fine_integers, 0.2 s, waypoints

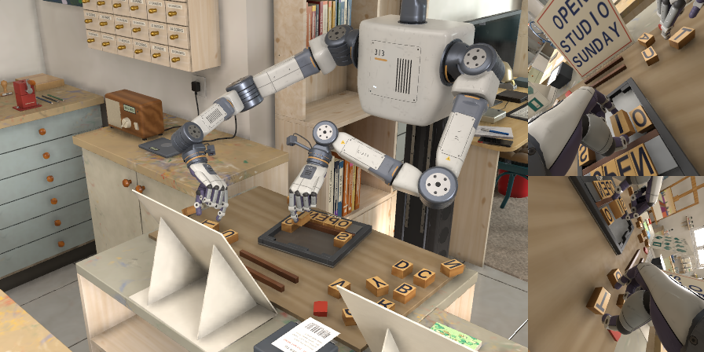R 621 -249 65, 37 9 -93, -23 97 1, 33, tips 15 14 124, 15 79 125, 6 43 74, -10 41 66, -22 39 59. L 463 -49 72, 0 0 -100, -99 -16 0, 25, tips 15 -19 124, 15 -74 125, 7 -45 62, -11 -42 56, -22 -42 51. Base. Camera 1596 930 825, -65 -65 -39, -70 72 -2
62088,-24860,6488,-3136,27390,741,3262,1500,1368,12401,1492,7950,12538,574,4309,7376,-973,4058,6562,-2154,3896,5930,46328,-4917,7233,23963,-20313,-42,2511,1531,-1926,12414,1547,-7363,12532,667,-4511,6234,-1053,-4234,5599,-2203,-4158,5134,0,0,0

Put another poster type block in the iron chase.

62088,-24965,6487,-3222,27378,689,3282,1510,1354,12402,1494,7906,12540,571,4310,7388,-974,4057,6506,-2135,3899,5939,46291,-4884,7251,23962,-20311,-34,959,1701,-3766,12037,1735,-5586,12154,669,-4513,6225,-1075,-4260,5564,-2141,-4078,5156,1,-8,0
